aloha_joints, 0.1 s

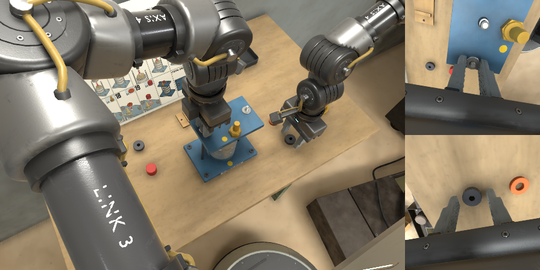R joints 90 24 -124 117 -59 -15 89, 411 -190 27, 0 0 -100, 100 0 0, 44. L joints 106 7 -111 103 -68 11 96, 481 58 182, 0 0 -100, -100 0 0, 21. Torso joints 787. Camera 200 243 739, 41 -27 -87, -50 -87 3
[1.848, 0.127, -1.934, 1.804, -1.188, 0.191, 1.668, 0.19, 1.574, 0.413, -2.171, 2.041, -1.021, -0.257, 1.549, 0.40, 0.787]

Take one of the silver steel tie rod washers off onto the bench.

[1.898, 0.137, -1.900, 1.816, -1.216, 0.245, 1.673, 0.09, 1.650, 0.415, -2.133, 2.104, -1.070, -0.196, 1.612, 0.40, 0.787]
